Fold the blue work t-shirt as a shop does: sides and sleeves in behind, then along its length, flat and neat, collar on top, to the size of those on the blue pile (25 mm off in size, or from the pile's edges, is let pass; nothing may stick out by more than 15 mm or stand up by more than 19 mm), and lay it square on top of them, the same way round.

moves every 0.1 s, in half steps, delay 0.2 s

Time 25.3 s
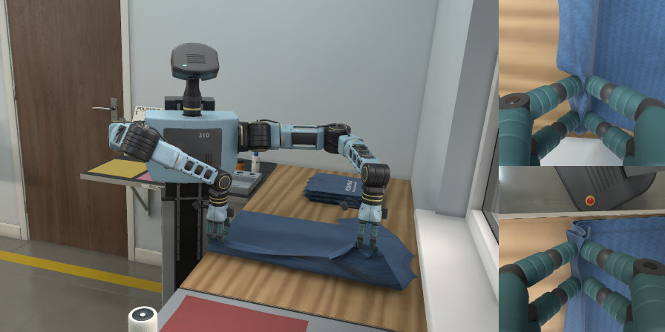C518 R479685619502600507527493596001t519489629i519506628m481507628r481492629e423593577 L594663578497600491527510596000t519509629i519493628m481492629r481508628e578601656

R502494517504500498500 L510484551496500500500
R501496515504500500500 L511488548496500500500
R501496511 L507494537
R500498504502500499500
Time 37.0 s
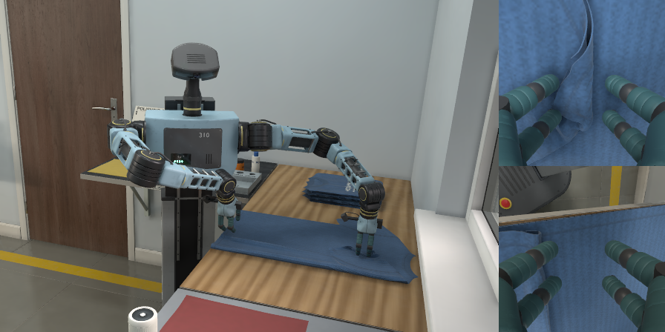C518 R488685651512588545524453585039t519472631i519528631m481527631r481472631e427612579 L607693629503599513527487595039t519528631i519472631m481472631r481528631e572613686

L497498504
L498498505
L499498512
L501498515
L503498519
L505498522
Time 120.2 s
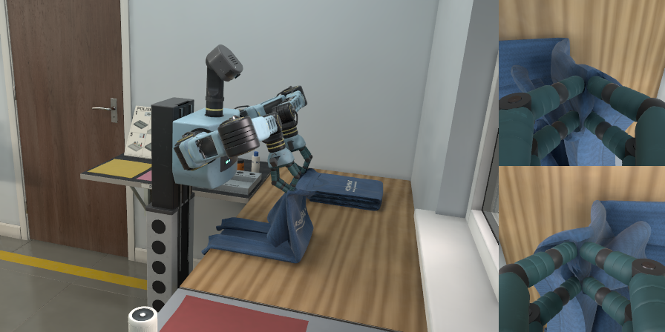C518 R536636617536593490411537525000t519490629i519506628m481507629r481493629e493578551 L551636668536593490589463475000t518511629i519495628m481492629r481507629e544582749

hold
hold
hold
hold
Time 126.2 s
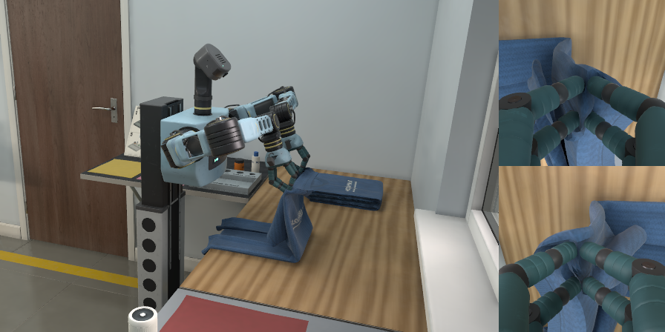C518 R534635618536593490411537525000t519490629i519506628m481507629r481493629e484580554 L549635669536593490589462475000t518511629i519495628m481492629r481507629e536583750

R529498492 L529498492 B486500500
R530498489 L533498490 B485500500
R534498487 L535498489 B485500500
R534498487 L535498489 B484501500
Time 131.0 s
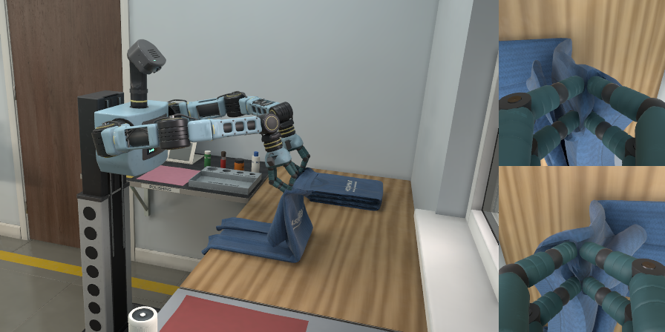C518 R535635618536593490411537525000t519490629i519506628m481507629r481493629e444588592 L549635669537593490589462475000t518511629i519495628m481492629r481507629e485589737

hold
hold
hold
hold
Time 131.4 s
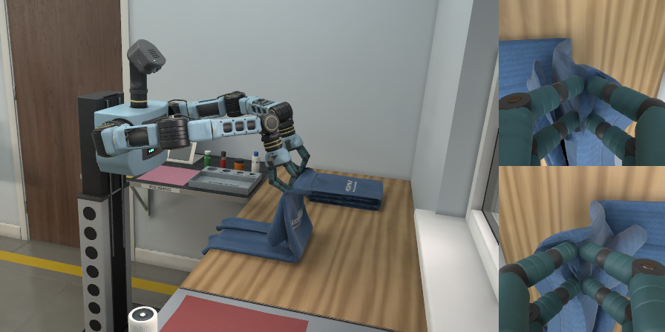C518 R534635618536593490411537525000t519490629i519506628m481507629r481493629e444588592 L549635669537593490589462475000t518511629i519495628m481492629r481507629e485589738

hold
hold
R494500501 L494500501
R489504501499502498500 L491504500499502498500
R479508502500502496500 L481510503
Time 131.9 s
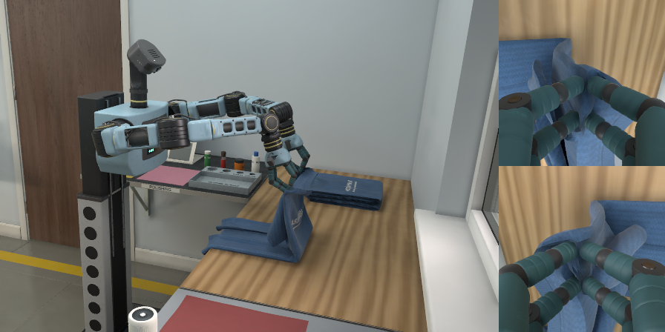C518 R534635618536593490411537525000t519490629i519506628m481507629r481493629e444588592 L549635669537592490589462475000t518511629i519495628m481492629r481507629e485589738

R471514504499502494500 L472516503498502496500
R461524506498500492500 L461524506498500492500
R453532508497500490500 L453530508497500490500
R446540509497500490500 L447538511496500488500
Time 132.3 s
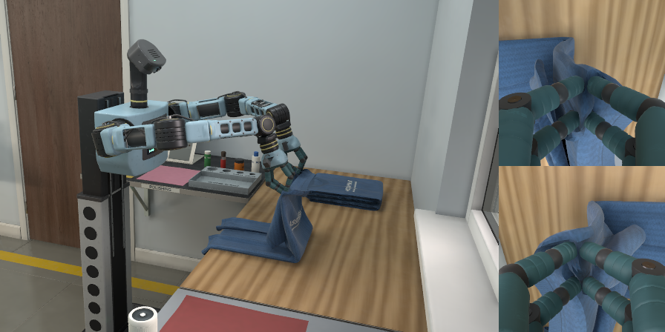C518 R531637618538592489412540525000t519490629i519506628m481507629r481493629e442588589 L546637669538592489588461474000t518511629i519495628m481492629r481507629e485590740

R443544511497500490500 L445542512497500490500
R444546513497500490500 L444546513497500490500i500526483
R444548513497500490500 L443548511497500490500
R444548513497500490500 L443550511496500488500e496510531
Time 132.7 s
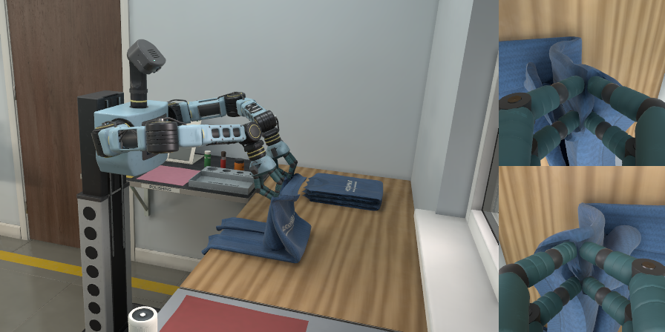C518 R523644620544589487415546525000t519490629i519506628m481507629r481493629e438589582 L538644671544589488585454475000t518511629i519495628m481492629r481507629e484591748

R443550511497500490500 L443552511496502488500
R443552511496500488500 L443552511497502490500
R443554511496500488500 L444554513497500490500
R444554513497500490500 L444554513497500490500
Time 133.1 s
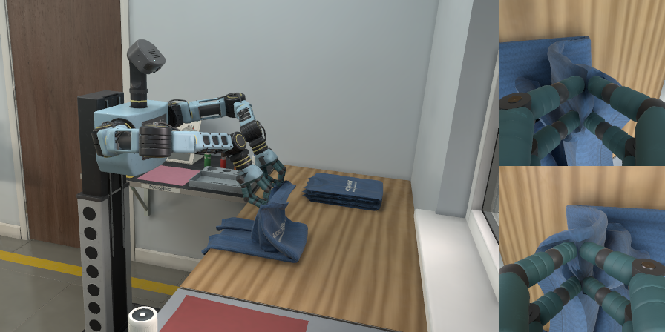C518 R514652622550586485418552524000t519490629i519506628m481507629r481494629e434591577 L529652673550585486582448476000t518511629i519495628m481492629r481507629e484593754

R445556515497500490500 L445554515497500490500
R446556516497500490500e495522491 L445556515497500490500
R446558516497500490500e500524496 L446556516496500488500
R445556515498500487500e497526495 L446558516496500488500
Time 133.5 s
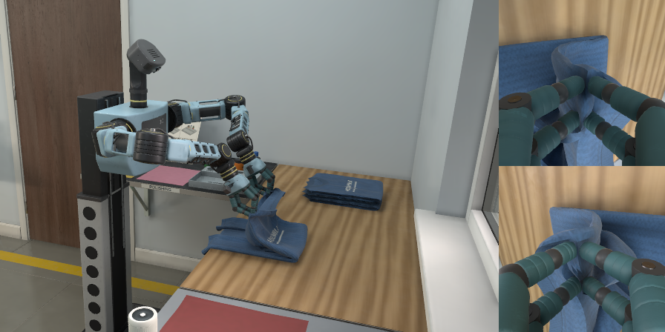C518 R506660624554582484421557523000t519489629i519506628m481507629r481494629e431595574 L521660674555582484579443477000t518511629i519495628m481492629r481507629e483596757

R445558515498500487500e501532497 L445558515496500488500e502530504
R445558515496500488500 L445558515497500490500
R446558516497500490500 L445556515496500488500
R446558516497500490500 L445560515497500490500
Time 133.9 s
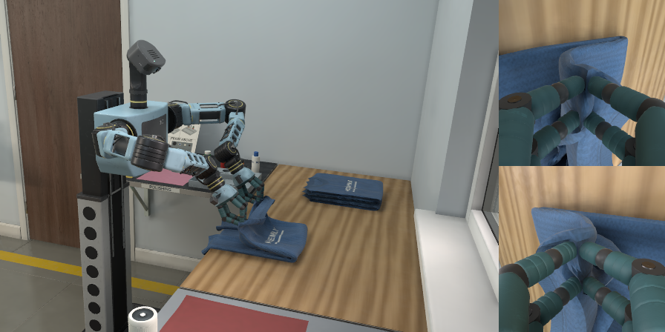C518 R496671627561578482426563522000t519489629i519506628m481507629r481494629e431599573 L511671678561578483575437478000t518511629i519495628m481492629r481507629e483602759

R449556515496500488500 L446558514497500490500
R454550512497500490500 L453552513497500490500
R461544511498500492500 L461542511498500492500
R471532508499500494500 L471530508497500495500
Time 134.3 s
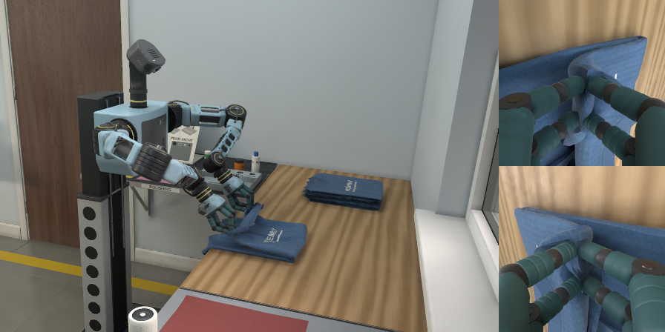C518 R488681629565573481430568520000t519489629i519506628m481507629r481494629e432606574 L503681680565574481571432479000t518511629i519495628m481492629r481507629e484608758

R480520505 L480520505498500496500
R488510504e505504506
R494504501499500498500
hold
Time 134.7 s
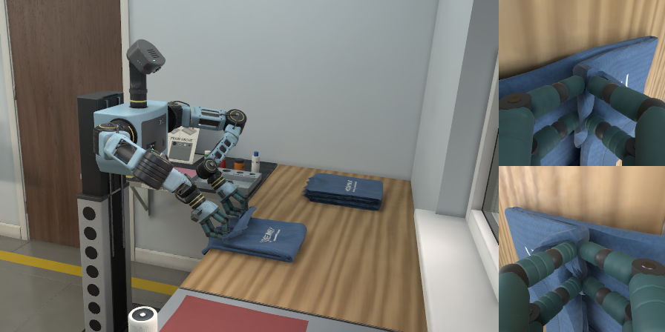C518 R484687630568571480432570520000t519489629i519506628m481507629r481494629e433612575 L498686681568571480568430480000t518511629i519495628m481492629r481507629e484613757

hold
R498498501
L498500501
hold
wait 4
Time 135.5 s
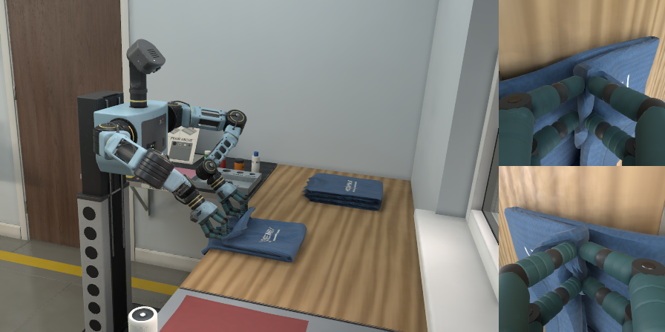C518 R483687630568571480432571520000t519489629i519506628m481507629r481494629e433612576 L498687681568571480568430480000t518511629i519495628m481492629r481507629e483613756

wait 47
R492504502 L490504503
R484508504 L484508504
R479512506 L479512506
R477512507e505508506 L477510507
R477510507e513496512 L477510507
R478508505e515490517 L479508506
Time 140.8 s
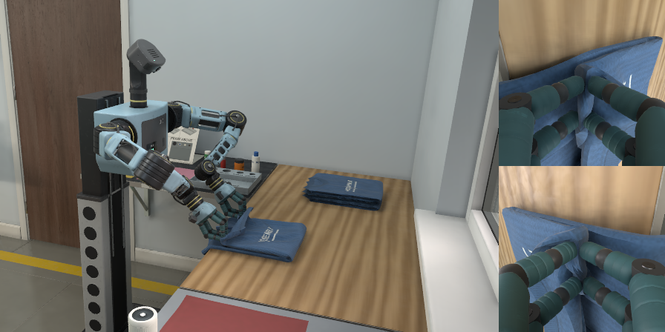C518 R482688631568571480432571520000t519489629i519505628m481507629r481494629e433613576 L497688682567571480568430480000t518511629i519495628m481492629r481507629e483615756

R482506505e513490512 L482506505
R486504503e510492511 L486504503
hold
hold
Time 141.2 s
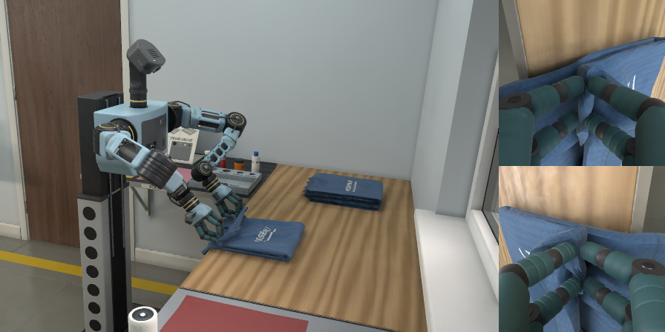C518 R478690632568570480432571519000t519489629i519506628m481507629r481494629e435612578 L493690683568571480568430480000t518511629i519495628m481492629r481507629e483616756

hold
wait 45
R496500502499500498500e509492509 L496500502497500490500
R496500502498500496500e517482516 L495500503495500480500
R496498502499500494500e523472524 L494500501493500472500
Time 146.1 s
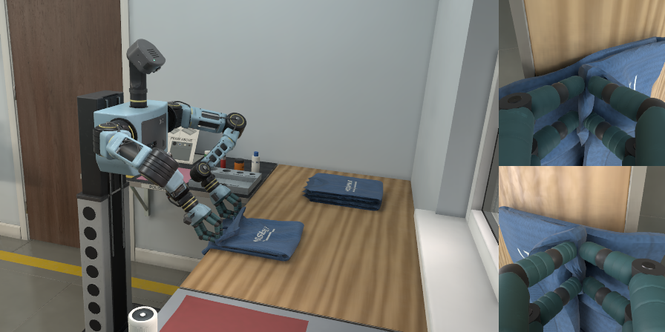C518 R477690632568571480432571520000t519489629i519505628m481507629r481494629e436611578 L492690683568571480568430480000t518511629i519495628m481492629r481507629e483617756

R496498502499500494500e524470526 L494498501492500471500
R496498500499500494500e522476527 L494498501492500471500e494536488
R494498501t500519490i500475484m500474483r500526483e519480524 L494498501493500472500m500528482r500473482e488544499
Rt500517492i500479487m500477486r500523486e513486518 L495500503494500479500t500482491i500524485m500527483r500474484
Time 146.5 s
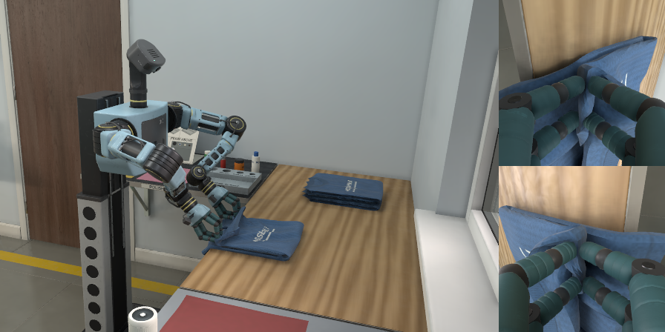C518 R477690632570569480434573519000t519489630i519505628m481507629r481494629e439608582 L492690683576561478559421483000t518511629i519495628m481492629r481507629e483620753

R494498501t500515493i500480489m500479488r500521488 L493500504t500485493i500520488m500523487r500478487e488530508
R494498501t500512495i500486493m500485492r500515492 L493500504t500488495i500516492m500518490r500482491e493516508
R492498502t500502499i500499499m500498498r500502498 L492498502498500496500t500490496i500514493m500516492r500484492e494512505
R492500502499500503500t500496501i500508502m500507502r500492502 L492500502t500493497i500508496m500511495r500490495e494512505
